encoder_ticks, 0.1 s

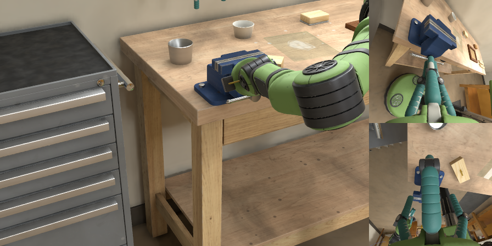R joints 118 24 -113 71 -63 90 -138, 553 -146 1108, 0 0 -100, 0 -100 0, 102. L joints 98 79 -121 140 -84 12 -131, 376 95 1006, 34 -82 -46, -9 -51 86, 2. Torso joints 742. Camera 112 1228 1555, 30 -81 -50, -94 -33 -2
3393,2320,768,2851,1337,3066,472,102,3159,2949,670,3635,1088,2184,556,2,742

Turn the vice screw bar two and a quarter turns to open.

3394,2319,769,2849,1337,3070,472,102,3002,2950,679,3664,1005,2016,549,0,740
